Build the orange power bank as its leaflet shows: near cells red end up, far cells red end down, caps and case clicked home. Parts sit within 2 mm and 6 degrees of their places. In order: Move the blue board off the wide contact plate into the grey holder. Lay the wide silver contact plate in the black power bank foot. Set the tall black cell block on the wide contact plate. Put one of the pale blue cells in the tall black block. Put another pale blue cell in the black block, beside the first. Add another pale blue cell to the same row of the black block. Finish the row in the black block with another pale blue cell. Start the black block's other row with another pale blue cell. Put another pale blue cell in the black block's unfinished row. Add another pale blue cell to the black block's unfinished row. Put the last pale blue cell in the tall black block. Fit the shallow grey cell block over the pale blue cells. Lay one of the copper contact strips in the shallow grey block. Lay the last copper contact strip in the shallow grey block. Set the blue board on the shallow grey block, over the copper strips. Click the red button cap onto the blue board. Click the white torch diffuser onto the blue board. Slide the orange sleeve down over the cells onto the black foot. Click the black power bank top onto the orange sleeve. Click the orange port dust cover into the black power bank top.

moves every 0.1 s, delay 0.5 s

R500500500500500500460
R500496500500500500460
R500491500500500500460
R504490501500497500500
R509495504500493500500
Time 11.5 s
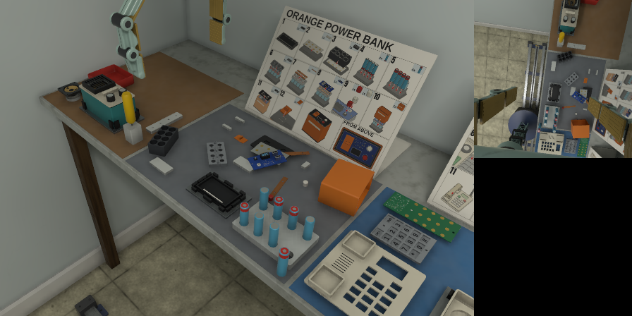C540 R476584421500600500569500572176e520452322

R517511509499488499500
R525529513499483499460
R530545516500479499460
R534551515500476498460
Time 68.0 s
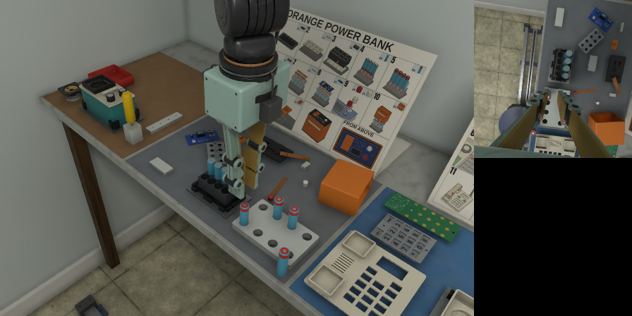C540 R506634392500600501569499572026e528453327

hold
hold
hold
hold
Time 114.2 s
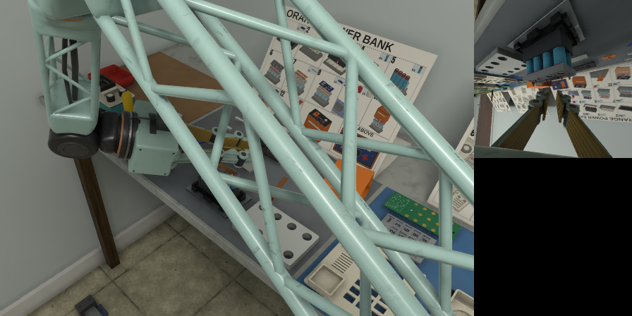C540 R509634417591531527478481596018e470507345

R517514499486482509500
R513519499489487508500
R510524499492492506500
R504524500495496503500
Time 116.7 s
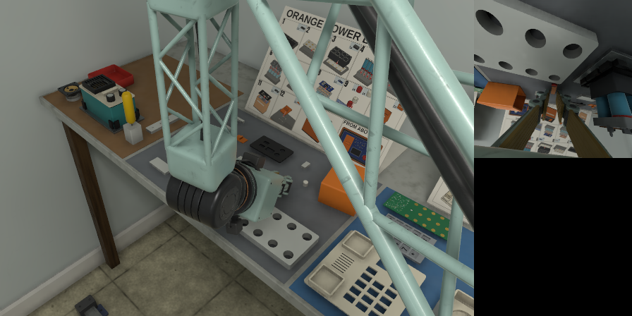C540 R525655416543557570415500552018e494489348

R500511501
R499510501498499501497
hold
R500510501498500501497
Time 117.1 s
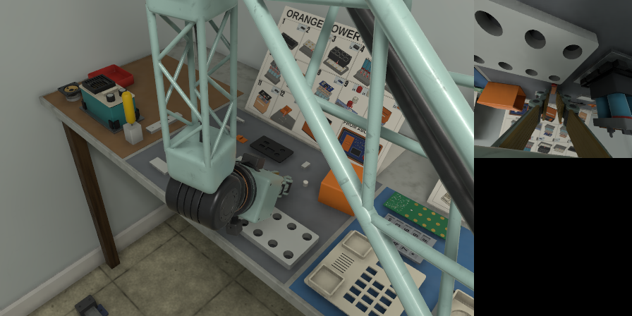C540 R525655416543557570415500552018e494489348

R500510501497500501497
hold
hold
R499504501
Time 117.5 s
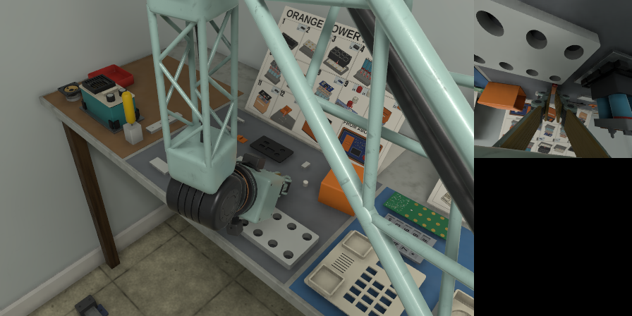C540 R526655416543557570415500552011e494489348

R500498501
R500491501
R500484500500500501500
R498476499501502500500
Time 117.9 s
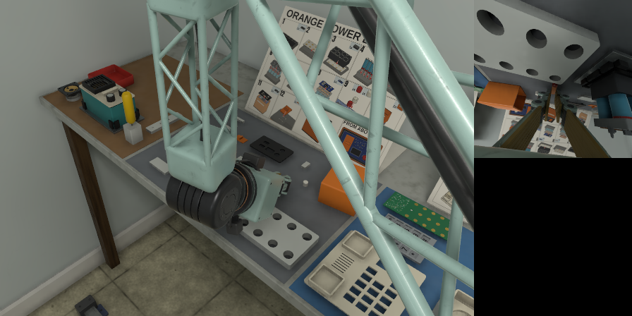C540 R526655416543557570415500552011e494489348

R495471500503504498500
R490472500506508496500
R486478499509512495500
R483484498511516493500
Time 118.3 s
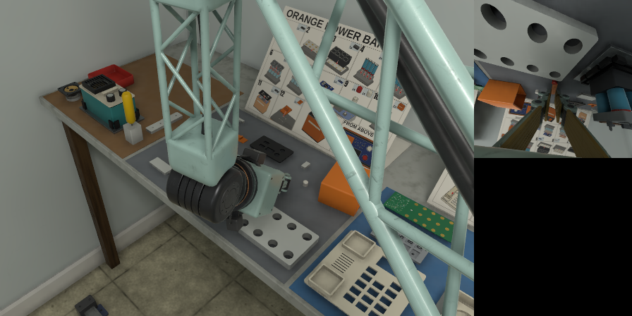C540 R525653416542559569415500552011e496487347

R482487498512518493500
R480489498513521493500
R481490497514523494500
R480491497513525496500
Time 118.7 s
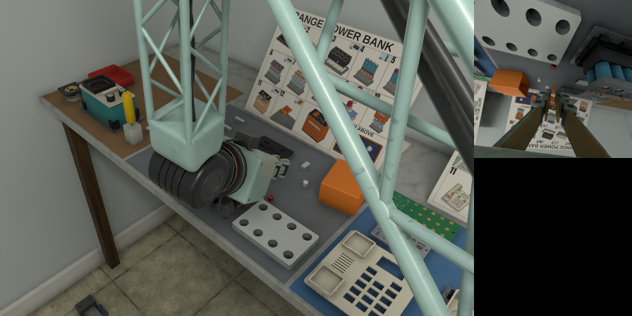C540 R523642416549554569419499558011e494480341

R481490497512527499500
R481490497511529501500
R481491496510530503500
R482491497508531505500
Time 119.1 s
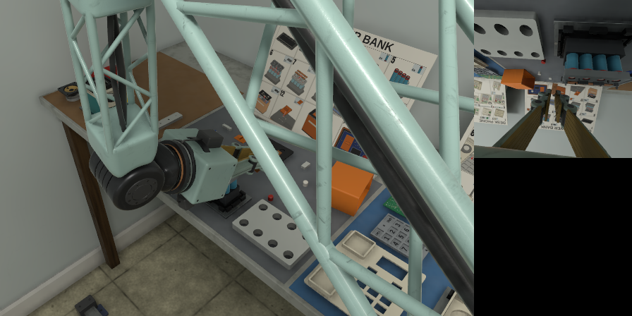C540 R516636416570539560437494577011e480488338

R482490497506531507500
R482491497503532510500
R481491497500532511500
R482491497497532513500
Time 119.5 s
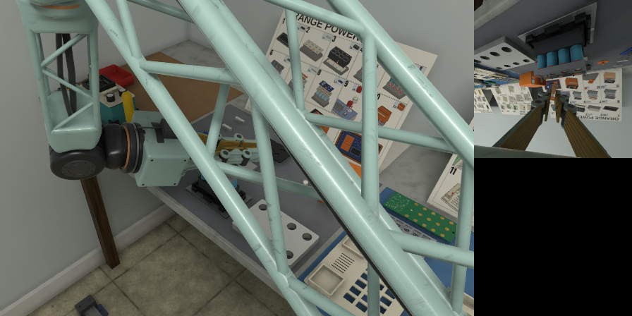C540 R508632414588532534471481594011e470500340

R482493497495531514500
R484495497492528514500
R485501497491524513500
R488511498491518509500
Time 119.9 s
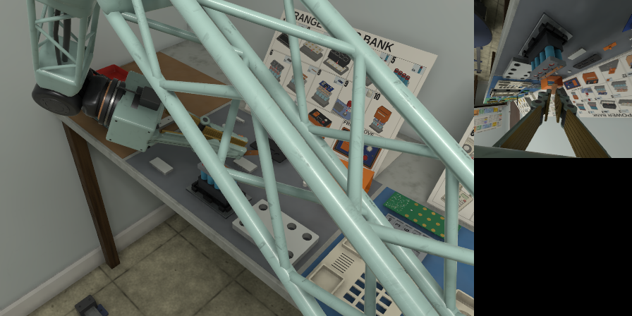C540 R500627413590543495517474595011e473509347

R492518498492512506500
R496522499494506503500
R500517499
R500510499
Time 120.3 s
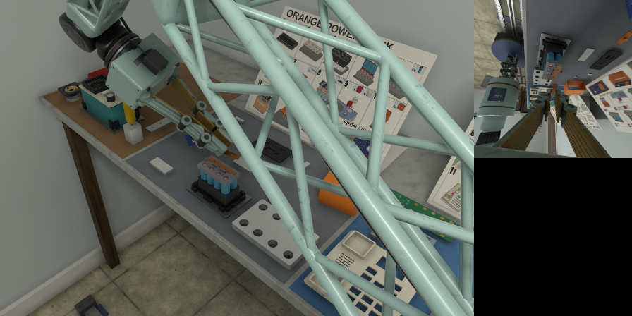C540 R492624412571557458557488581011e483516358

hold
hold
hold
hold
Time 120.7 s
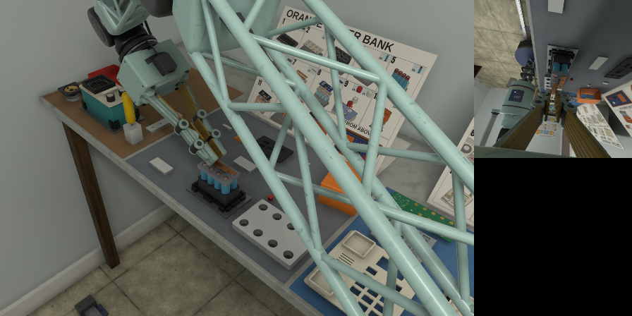C540 R489631412559558444569500573011e488527366

hold
hold
R500503500
R500506500499500500500
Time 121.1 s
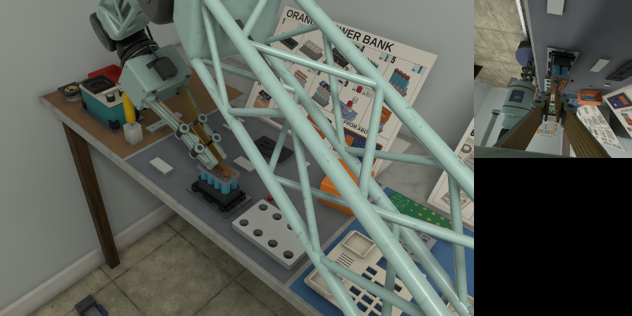C540 R489633412559557444569500572011e488529367

R500506500
R500504500
R500502500
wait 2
R500500500
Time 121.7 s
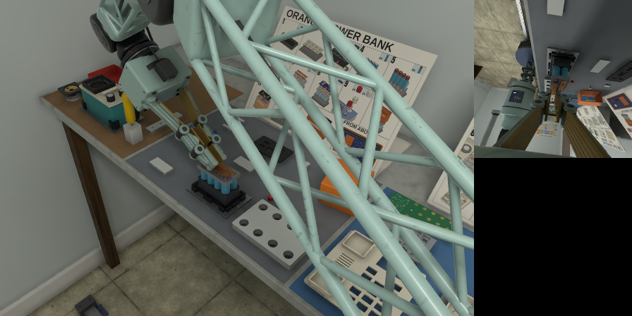C540 R489634412559557443569500572011e488530367

hold
hold
R500500500500500500510
hold
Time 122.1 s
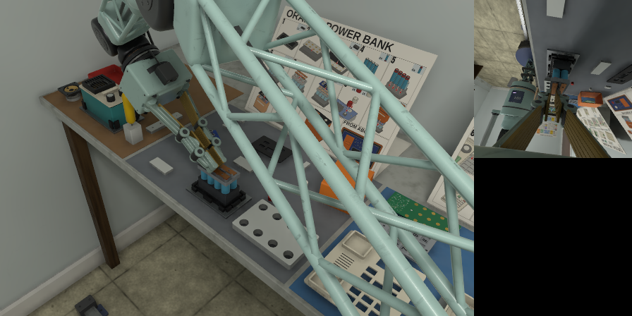C540 R489635412559557443569501572011e488531368

hold
hold
hold
hold
R500493500
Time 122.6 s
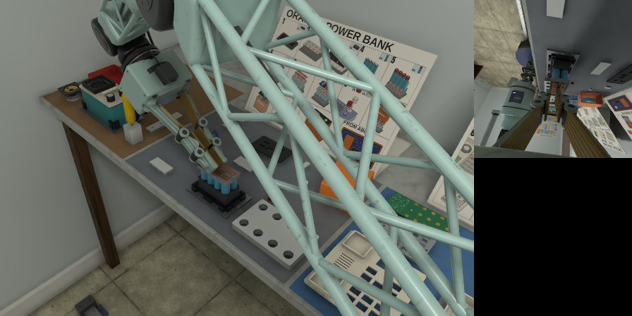C540 R489635412559557443569501572019e488531368

R500486501501500500500
R499479503504502500500
R498477507507505500500
R497483515514510499500
R496493523521515498500
R495506529526521498500
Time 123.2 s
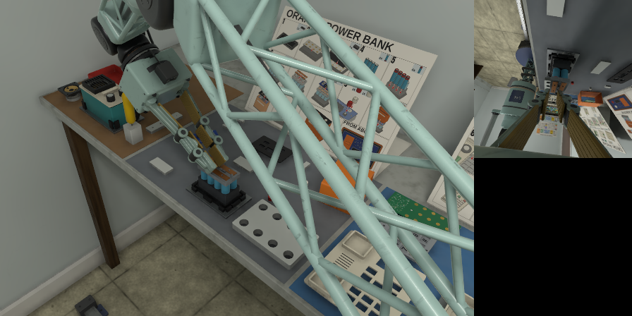C540 R489634412559557443569501572021e488531367

R495514533529525499500
R494516534529528499500
R493516534529530500500
R493517536528531501500
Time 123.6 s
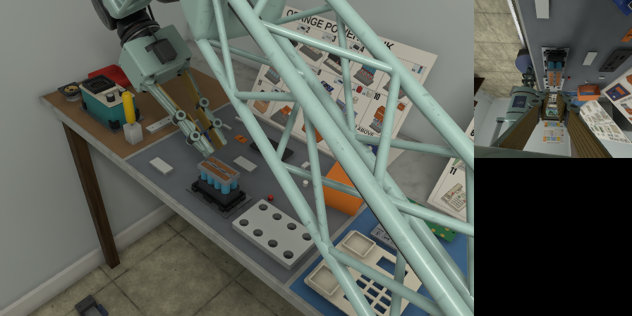C540 R488626416555565447576489564021e490523366

R494516535526533502500
R493517535524534503500
R493517535523535504500
R493516536522536505500
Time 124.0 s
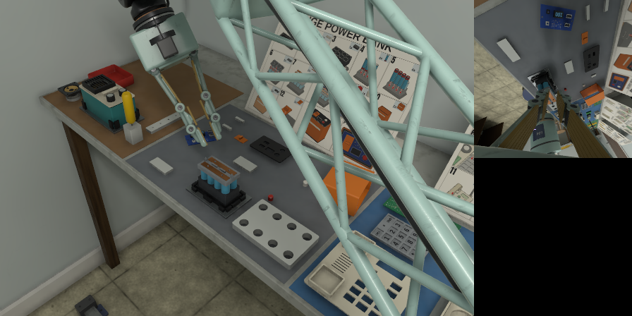C540 R486631429541581457591467524021e496517366

R493515536520536505500
R494516535519536506500
R494516534517536507500
R494514529515531507500
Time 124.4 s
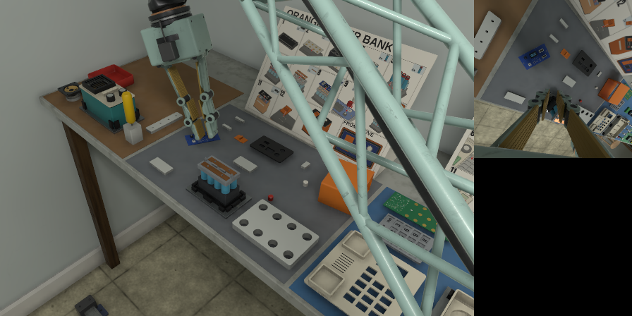C540 R483638444524593472589467468021e503513367

R496514523511525506500
R497510514508516505500
R499507507505508503500
R500503502
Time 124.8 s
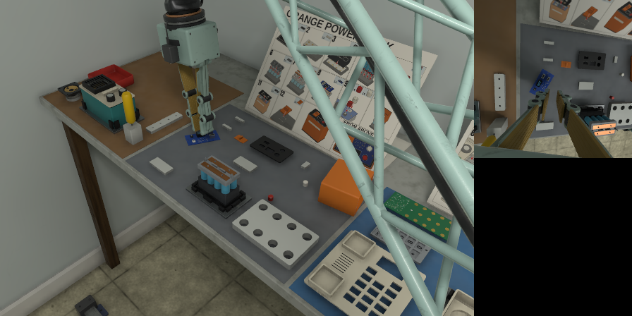C540 R481644458510599487560484422021e509511368

R499502501502500501500
R500501500
hold
hold
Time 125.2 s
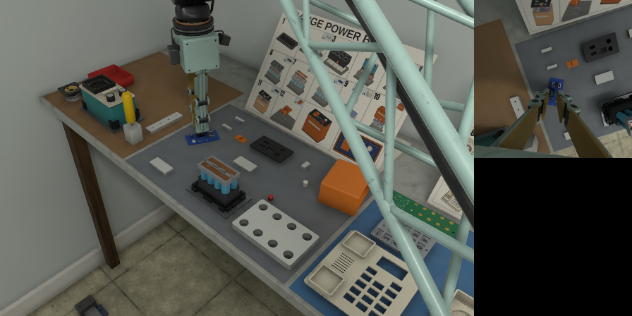C540 R479649466501600498533498406021e512510369

hold
hold
R500504500
R500507500
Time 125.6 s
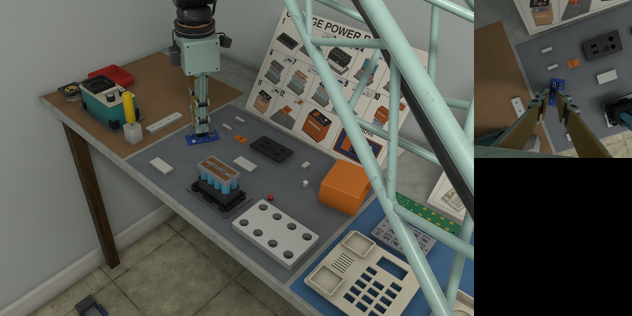C540 R479650467500600500532500405021e513509369

R500511499
R500511499
R499509500
R499505501
R500501500
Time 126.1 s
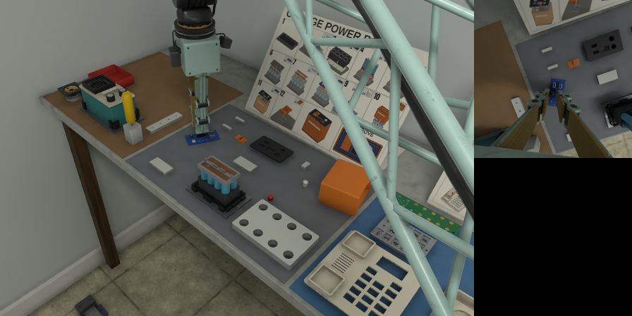C540 R479650467500600500532500405021e513509369

hold
R500500500500500500486
hold
hold
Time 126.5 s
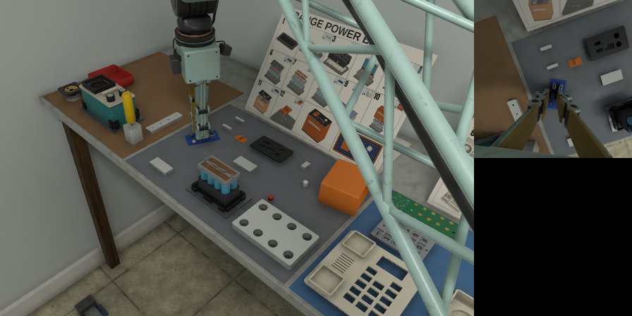C540 R479655467500600500532500405021e512511370

hold
hold
hold
hold
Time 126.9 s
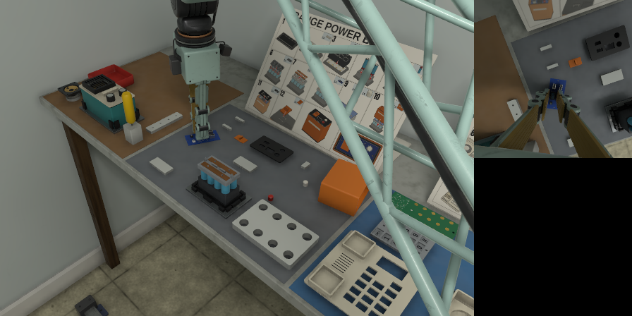C540 R479655467500600500532500405020e512511370

hold
R500496499
R501490498500498500500
R502483491500491500500
R504480483500483500500
R506478473500473500500
R508477466499465500500
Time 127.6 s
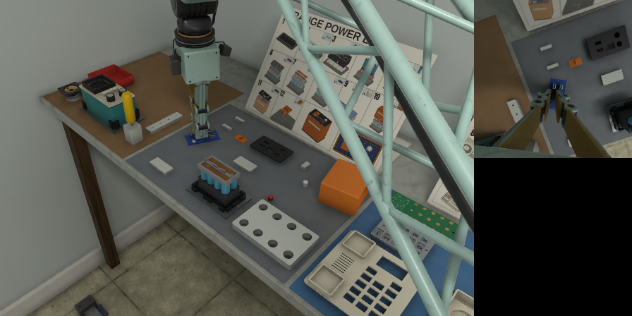C540 R479655467500600500532500405012e512511370

R509478461498460499500
R510479459498458499500
R510479459498457499500
R510479459497458499500
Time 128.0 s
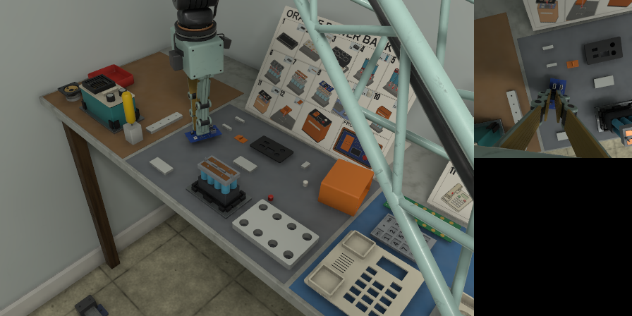C540 R480648462500600501548501412012e513504366

R510480459497458498500
R510480459497458498500
R510479459498457499500
R509480460498458499500
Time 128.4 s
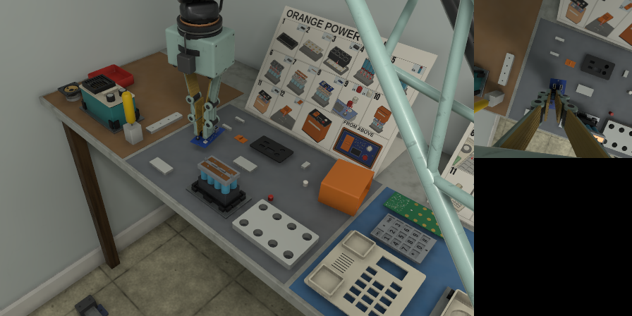C540 R483639446499600502589502454012e516486356

R509484462498460499500
R508491466498464498500
R506503474497473499500
R504513483497483499500
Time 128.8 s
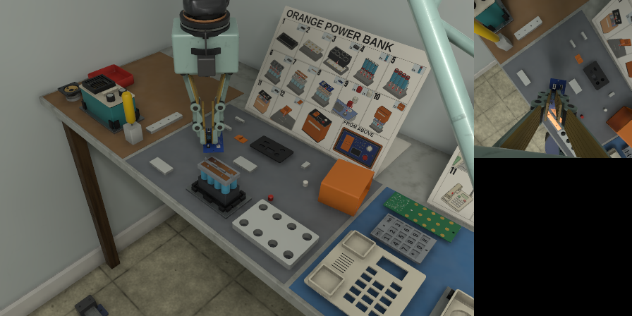C540 R487630429499600502599500514012e518471344

R502518492498491499500
R500516497
R500510500
hold
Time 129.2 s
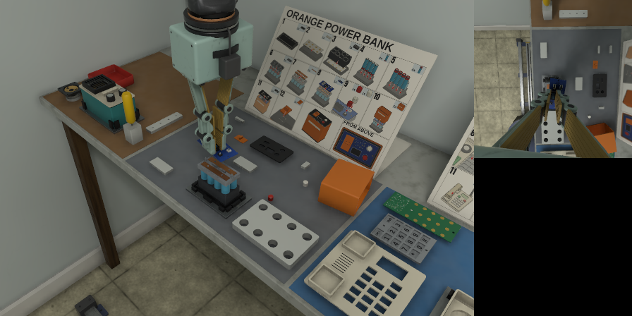C540 R491625413500600502577499564012e521459332

hold
hold
hold
hold
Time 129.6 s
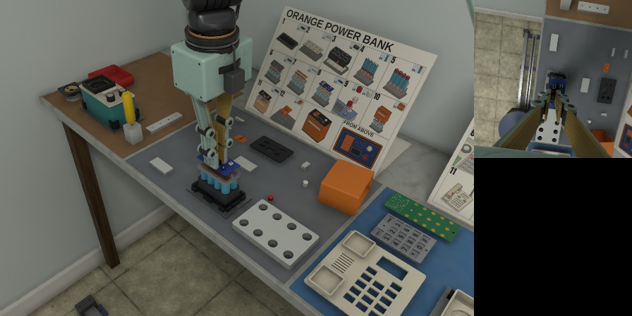C540 R491631410500600500569500573012e520461334

hold
R500503500
R500505499
R500506500
R500504500
R500504500
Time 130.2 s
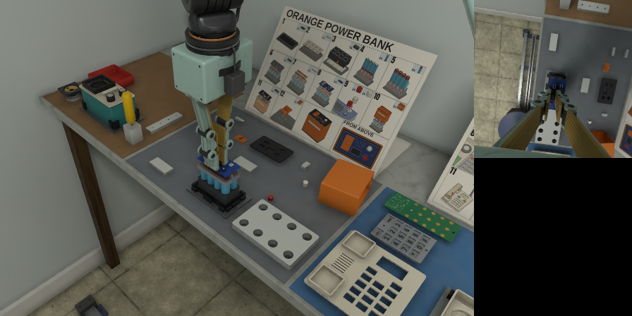C540 R491632410500600500569500572012e520461334

R500504500
hold
hold
R500501500500500500510
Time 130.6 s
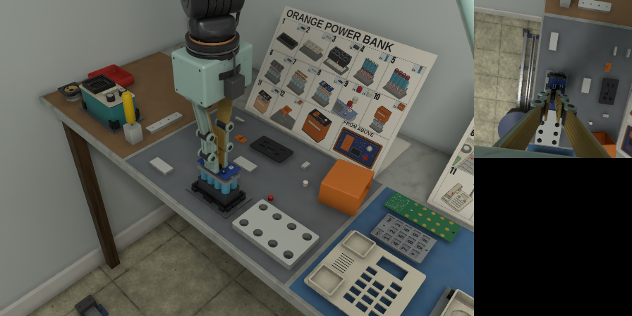C540 R491634410500600500569500572012e520462335

hold
hold
hold
hold
hold
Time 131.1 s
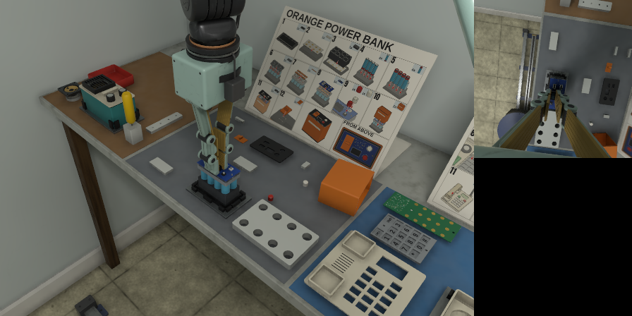C540 R491635410500600500569500572012e520463336

R500494500
R500487500500499500500
R503479500500496500500
R506476500500492500500
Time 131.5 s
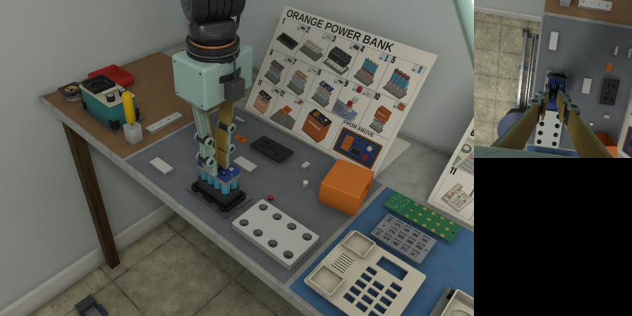C540 R491635410500600500569500572022e520463336

R513483500499484500500
R519494500499476500500
R526506501499469500500
R529513500500465500500
R530516501500463500500
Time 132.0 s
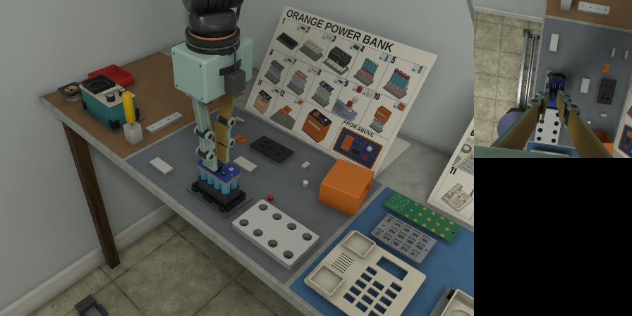C540 R492630410500600501567499574022e521460333

R531517500500462499500
R531516501500462499500
R530516500500463499500
R528519500500466500500
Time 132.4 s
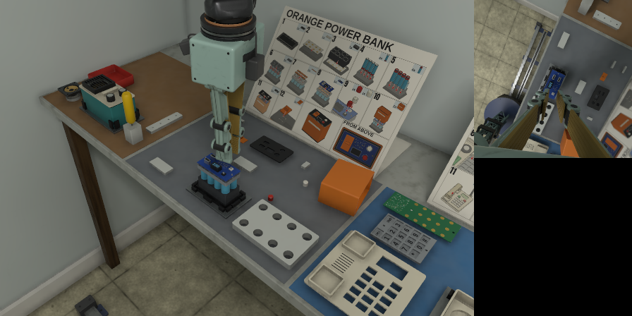C540 R499626410500600500540500592022e526457332

R524522500501470500500
R518526501501478499500
R511527500501486499500
R505523500
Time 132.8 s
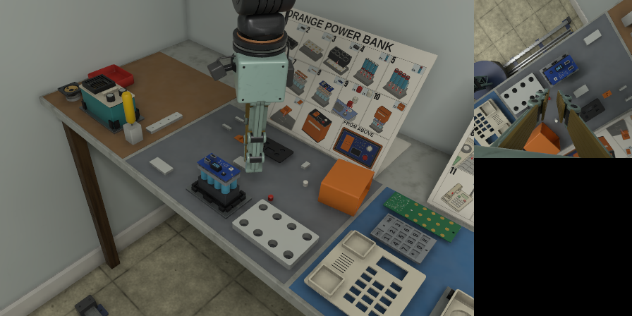C540 R512633410500600500486500599022e532459336

R502517499
R500508500
R499503500500500499500
hold
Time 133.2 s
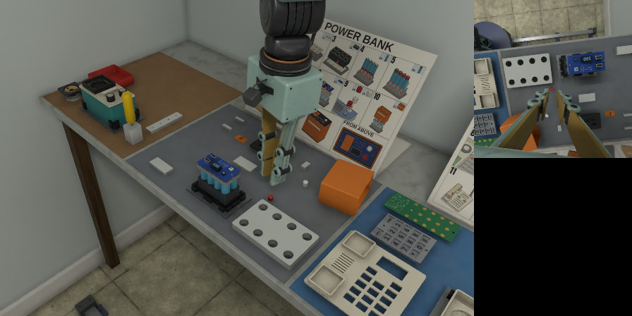C540 R522642410499600500446500584022e537463341

hold
hold
hold
hold
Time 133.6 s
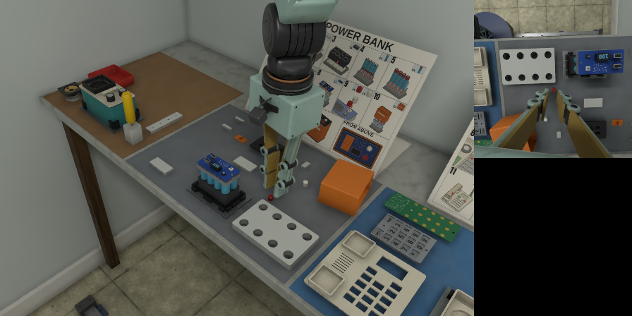C540 R523650410499600500441500581022e537467345

R501503500
R501507500
R500511500
R500511500
R500508500
R500504500
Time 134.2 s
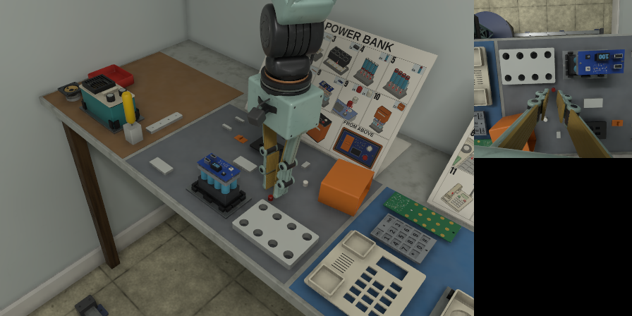C540 R523650410500600500441500581022e536467345

hold
R500501500
R500500500500500500478
R500500500
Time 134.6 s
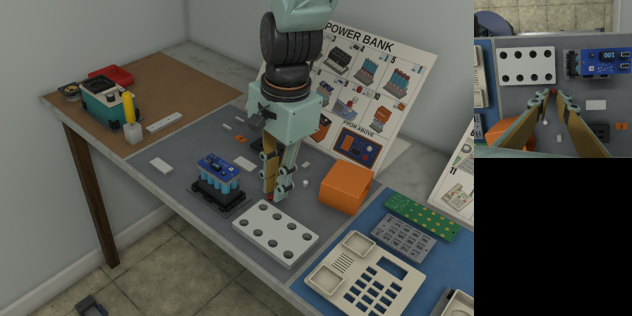C540 R523654410500600500441500581022e536470348

hold
hold
hold
hold
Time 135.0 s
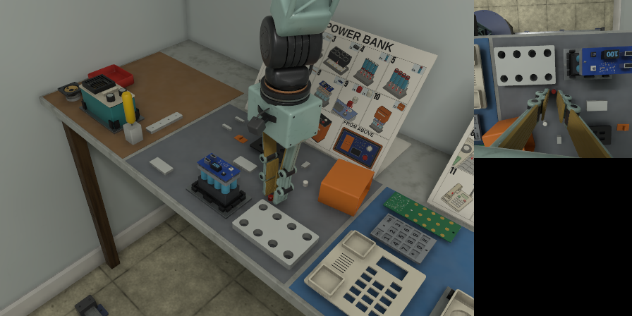C540 R523655410500600500441500581022e536470348

R500493500
R500485500500501500500
R497475499500505500500
R494470499500511500500
R489470497499521500500
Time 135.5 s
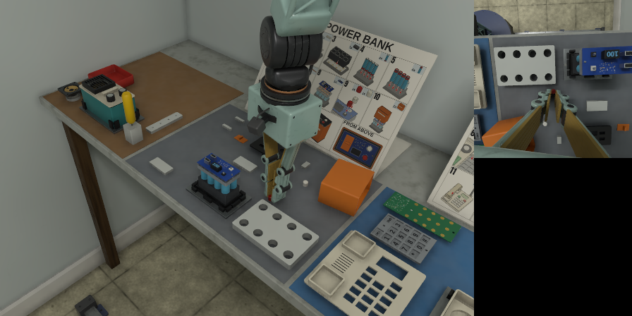C540 R523655410500600500441500581010e536470348

R486473496499529500500
R482479495499535500500
R481482495500538500500
R480485495500539500500
